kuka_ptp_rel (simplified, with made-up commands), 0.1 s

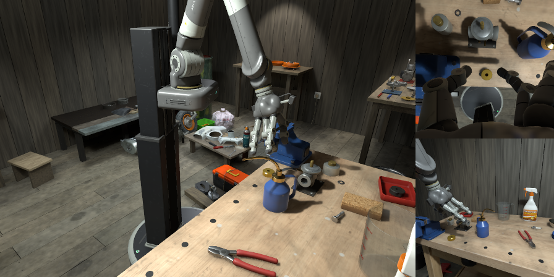R joints 32 16 6 138 -5 2 90, 480 -198 138, 38 -16 -91, -39 -92 0, 56, tips 0 -41 175, 30 124 157, 0 38 178, -30 124 157. Torso joints 862. Camera 501 -1148 558, -26 87 -41, 96 29 1

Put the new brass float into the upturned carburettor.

PTP_REL {A1 -0.57, A2 2.37, A3 -1.21, A4 1.61, A5 1.92, A6 -4.97, A7 1.57}
GRIP(57.2)
